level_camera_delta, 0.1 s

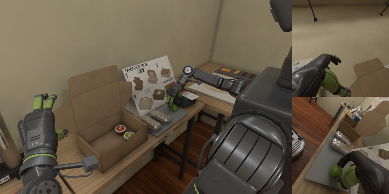R 181 564 917, -4 100 0, -79 -3 -61, 34, tips 15 21 124, 24 70 125, 7 71 125, -10 40 64, -21 39 57. L -237 283 396, -17 34 92, 30 91 -29, 89, tips 15 5 124, 24 -99 125, 6 -99 125, -10 -40 66, -21 -39 60. Base. Camera 1412, 1 49 87, 100 -2 0

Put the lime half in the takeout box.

R481470476500499500484t501512498i499492499m500492498r500500497l501500498 L500500500500500500499t500500500i500500500m500500500r500500500l500500500
